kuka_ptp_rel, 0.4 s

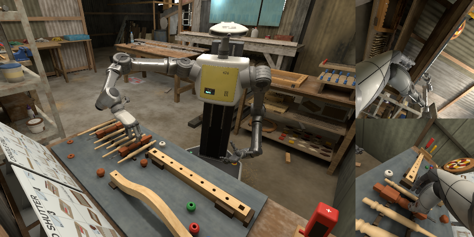R joints 72 79 -89 87 -35 46 105, 619 -302 844, 4 11 -99, 34 93 12, 36, tips 14 25 134, 26 77 135, 6 76 135, -11 43 71. L joints -39 10 -5 101 142 -62 18, 259 138 635, 32 -56 77, -84 22 50, 104, tips 9 10 133, 25 -112 135, 6 -113 135, -11 -113 131. Torso joints 572. Base. Camera 1268 165 1395, -82 -30 -49, -36 93 2

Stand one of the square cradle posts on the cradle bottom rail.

R: PTP_REL {A1 -4.31, A2 -0.70, A3 0.63, A4 0.12, A5 0.71, A6 -3.09, A7 -3.62}
R: GRIP(35.9)
